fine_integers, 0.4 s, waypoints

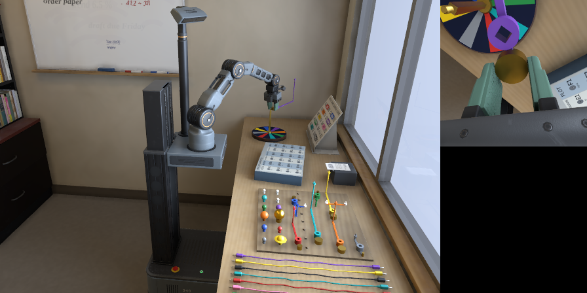R 447 436 232, 11 16 -98, 84 -54 0, 32. Base. Camera 348 -1717 896, -10 91 -40, 99 11 1
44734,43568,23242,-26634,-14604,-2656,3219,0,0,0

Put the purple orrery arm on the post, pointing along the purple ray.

41344,48886,22382,-26543,-14541,-2686,8,2,0,1
